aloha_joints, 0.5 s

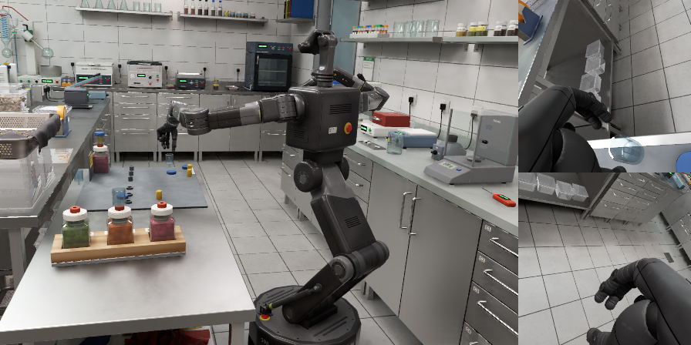R joints 81 80 -51 119 -92 83 -155, 397 -335 304, 0 0 -100, 97 25 0, 30, tips 15 25 125, 24 69 126, 6 69 125, -10 40 66, -21 39 60. L joints 72 55 -71 79 66 -57 21, 600 360 107, 0 0 -100, -100 8 0, 54, tips 15 -12 124, 24 -81 126, 6 -81 126, -10 -41 66, -21 -39 60. Torso joints 337. Base. Camera -1230 1518 585, 70 -67 -26, -68 -73 5
[1.263, 0.954, -1.241, 1.376, 1.158, -0.989, 0.372, 0.56, 0.015, -0.012, 0.124, 0.024, -0.081, 0.126, 0.006, -0.081, 0.126, -0.010, -0.041, 0.066, -0.021, -0.039, 0.060, 1.422, 1.392, -0.883, 2.084, -1.611, 1.457, -2.705, 0.31, 0.015, 0.025, 0.125, 0.024, 0.069, 0.126, 0.006, 0.069, 0.125, -0.010, 0.040, 0.066, -0.021, 0.039, 0.060, 0.337, 0.000, 0.000, 0.000]

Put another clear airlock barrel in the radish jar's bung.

[1.263, 0.951, -1.241, 1.376, 1.156, -0.990, 0.374, 0.57, 0.015, -0.013, 0.124, 0.024, -0.081, 0.126, 0.006, -0.082, 0.126, -0.010, -0.041, 0.066, -0.021, -0.039, 0.059, 1.420, 1.393, -0.884, 2.080, -1.611, 1.454, -2.708, 0.31, 0.015, 0.024, 0.125, 0.024, 0.069, 0.126, 0.006, 0.070, 0.125, -0.010, 0.041, 0.065, -0.021, 0.039, 0.060, 0.337, 0.000, 0.000, 0.000]
